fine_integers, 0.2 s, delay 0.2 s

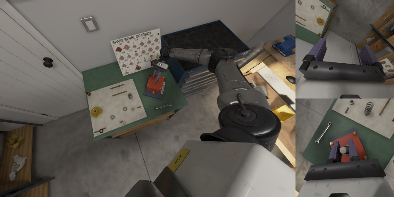R 464 -396 1001, -19 71 -68, 97 26 0, 23. L 487 395 1433, 0 0 -100, 0 100 0, 94. Base. Head -45 68. Camera 200 -40 1628, 26 -26 -93, -71 -71 0
46352,-39597,100143,-14648,-19111,-6487,2283,48650,39484,143257,-5,31413,2,9400,0,0,0,-7842,11874

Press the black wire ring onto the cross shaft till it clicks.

46345,-39597,97469,-14646,-19110,-6494,1297,48626,39467,143264,-6,31412,2,9400,1,-13,4,-7838,11874
